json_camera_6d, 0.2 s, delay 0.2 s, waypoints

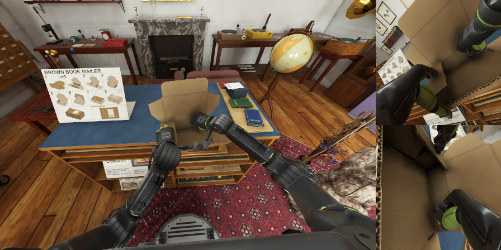R 55 11 699, 8 27 96, -85 -49 21, 0, tips 8 39 122, 17 51 125, 6 45 62, -10 43 56, -22 42 51. L -78 76 580, -7 42 91, 20 89 -40, 96, tips 15 12 123, 21 -107 124, 4 -107 124, -13 -107 122, -28 -104 103. Base. Head -4 47. Camera 1393, 0 -68 -73
{"right": {"position": [0.055, 0.011, 0.699], "rotation": [-0.522, 0.832, -0.186, -0.849, -0.486, 0.208], "gripper": 0.000, "thumb": [0.008, 0.039, 0.122], "index": [0.017, 0.051, 0.125], "middle": [0.006, 0.045, 0.062], "ring": [-0.010, 0.043, 0.056], "little": [-0.022, 0.042, 0.051]}, "left": {"position": [-0.078, 0.076, 0.580], "rotation": [0.977, -0.157, 0.147, 0.203, 0.894, -0.399], "gripper": 0.096, "thumb": [0.015, 0.012, 0.123], "index": [0.021, -0.107, 0.124], "middle": [0.004, -0.107, 0.124], "ring": [-0.013, -0.107, 0.122], "little": [-0.028, -0.104, 0.103]}, "base": [0.000, 0.000, 0.000], "head": [-0.069, 0.819]}

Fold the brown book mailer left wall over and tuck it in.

{"right": {"position": [0.052, 0.023, 0.708], "rotation": [-0.510, 0.833, -0.212, -0.856, -0.468, 0.221], "gripper": 0.000, "thumb": [0.020, 0.076, 0.102], "index": [0.025, 0.012, 0.099], "middle": [0.006, 0.045, 0.062], "ring": [-0.011, 0.043, 0.056], "little": [-0.021, 0.041, 0.052]}, "left": {"position": [-0.059, 0.064, 0.604], "rotation": [0.998, -0.051, 0.047, 0.068, 0.858, -0.510], "gripper": 0.096, "thumb": [0.016, 0.012, 0.123], "index": [0.021, -0.106, 0.124], "middle": [0.005, -0.106, 0.125], "ring": [-0.013, -0.106, 0.122], "little": [-0.028, -0.104, 0.103]}, "base": [0.000, 0.000, -0.001], "head": [-0.059, 0.816]}
